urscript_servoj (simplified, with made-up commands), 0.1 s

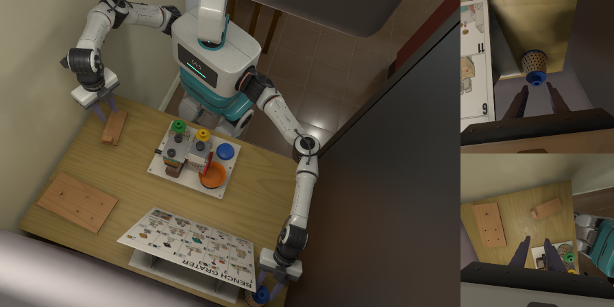R joints 128 4 -109 47 -51 105 -49, 519 -60 268, 0 0 -100, -100 -2 0, 38. L joints 119 67 -123 47 -77 55 -1, 589 714 116, 57 23 -79, -37 93 0, 48. Torso joints 330. Base. Camera 730 506 1171, -39 -17 -91, -64 76 13
right: servoj([2.2407, 0.0618, -1.8976, 0.8179, -0.8955, 1.8409, -0.8559])
right: rq_move(180)
left: servoj([2.0706, 1.1771, -2.1471, 0.8281, -1.3460, 0.9546, -0.0250])
left: rq_move(160)
set_torso([0.330])
set_base([0.000, 0.000, 0.0000])

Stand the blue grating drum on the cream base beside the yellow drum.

left: servoj([2.0383, 1.1899, -2.1459, 0.8464, -1.3434, 0.9188, -0.0180])
